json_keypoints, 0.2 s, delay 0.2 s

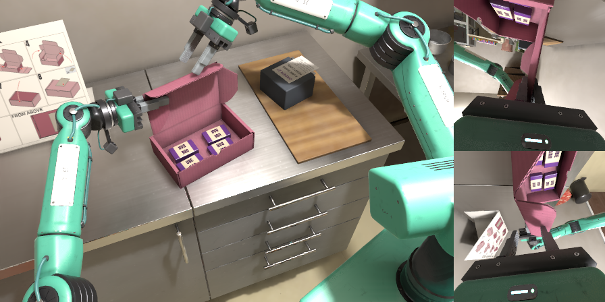R 702 -21 239, 3 71 -71, -100 5 0, 48. L 708 68 173, -8 -98 -18, 100 -8 0, 9. Base. Camera 48 333 786, 54 -36 -76, -60 -80 -4
{"right": {"points": [698.4, -105.4, 323.4, 736.6, -22.1, 238.7, 668.4, -19.0, 238.6]}, "left": {"points": [717.9, 186.1, 194.2, 722.6, 67.3, 172.8, 693.8, 69.6, 172.9]}, "base": [0.0, 0.0, 0.000]}

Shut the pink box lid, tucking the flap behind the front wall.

{"right": {"points": [689.4, -105.1, 295.7, 727.7, -22.2, 210.7, 659.7, -19.0, 210.4]}, "left": {"points": [717.8, 186.2, 195.4, 717.5, 67.6, 174.7, 697.6, 69.3, 174.8]}, "base": [0.0, 0.1, 0.000]}
